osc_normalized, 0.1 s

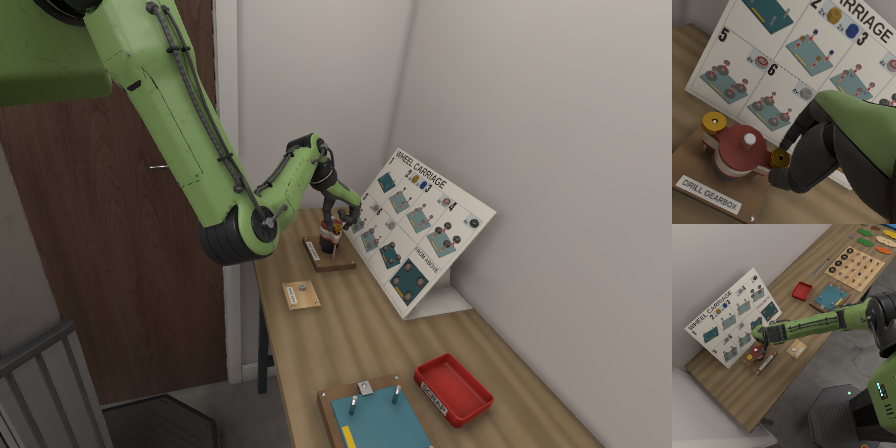R 437 -367 117, 2 2 -100, 66 -75 0, 14, tips 15 26 124, 15 67 126, 6 43 74, -10 40 66. Base. Camera -287 -607 533, 83 29 -47, 38 -92 12

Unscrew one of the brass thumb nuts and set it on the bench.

[0.000, 0.000, 0.000, 0.000, 0.000, 0.000, 1.00, 0.000, 0.000, 0.000, 0.000, -0.006, 0.000, 0.000, 0.000, 0.000, 0.000, 0.000, 0.000, 0.000, 0.000, 0.000]
